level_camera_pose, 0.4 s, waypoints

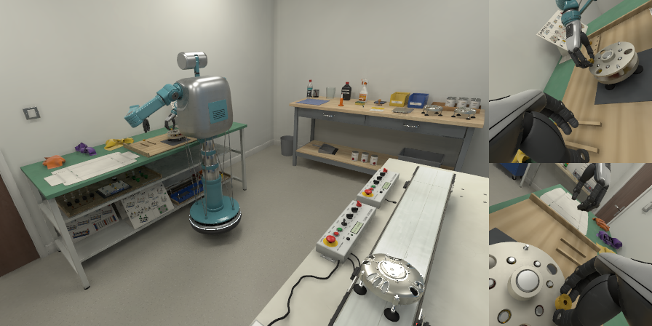R -703 634 2270, 0 100 0, -81 0 -59, 21, tips 15 26 124, 24 63 125, 7 62 125. L -832 574 2027, 0 100 0, 7 0 -100, 34, tips 15 -22 124, 24 -71 125, 7 -71 125. Base. Camera 739, -2 41 91, 100 4 0
R324658818500600500419500441021t500500500i500500500m500500500 L292643757500600500507500400034t500500500i500500500m500500500 B500500500

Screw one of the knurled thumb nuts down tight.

R324658818500600500460500409004t500508498i499495499m500496499
